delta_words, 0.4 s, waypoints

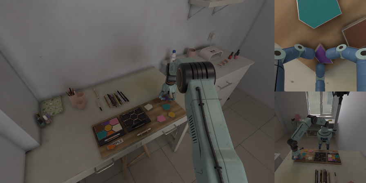R 211 682 652, 0 100 1, -74 0 67, 23, tips 0 -19 133, 17 10 133, -18 10 133. Base. Camera 1447, 0 68 73, 100 0 0

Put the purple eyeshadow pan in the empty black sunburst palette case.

R left 10 up 24 near 5 cw 1 close 16t500501498i494497497m505497498 B500500500
